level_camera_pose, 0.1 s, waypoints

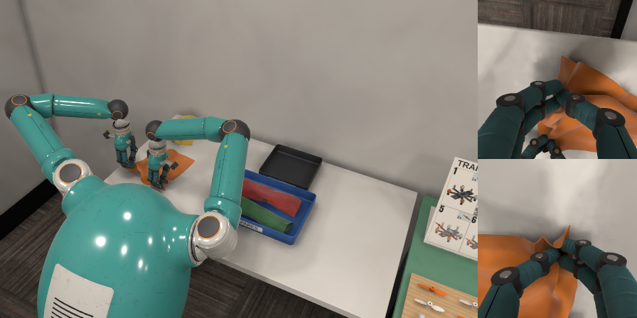R -232 1145 1238, 0 100 1, -49 1 -87, 0, tips 0 -7 146, 12 10 147, -12 8 147. L -351 1116 1302, 8 100 -3, 39 -1 92, 0, tips 0 7 145, 12 -3 147, -12 -3 146. Base. Camera 1163, 3 64 77, 100 -5 0
R442786560500600501451501413000t500500500i500500500m500500500 L412779575508600497539499592000t500500500i500500500m500500500 B500500500

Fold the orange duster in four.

R442787559500600501451501413000t500501499i500495499m500494500 L412779575508600497538500593000t500474484i500520489m500518490 B500499500
